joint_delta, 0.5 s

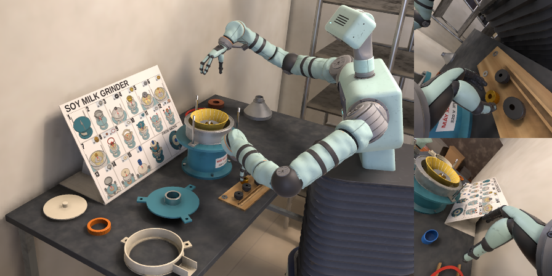R joints 62 62 -10 80 -121 95 126, 631 -323 282, 12 12 -99, 70 70 17, 80, tips 13 -8 104, 18 84 106, 3 87 105. L joints 61 47 -55 100 117 -80 -34, 450 77 40, 0 0 -100, 34 94 0, 40, tips 13 -13 104, 20 -66 105, 5 -65 105. Torso joints 153. Base. Camera 440 1610 978, 9 -88 -46, -99 -13 5

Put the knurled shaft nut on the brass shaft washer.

R500500500500500500500499t500500500i500502499m500500500 L485489498484485509480494t500496500i500504500m500504500 B500500500
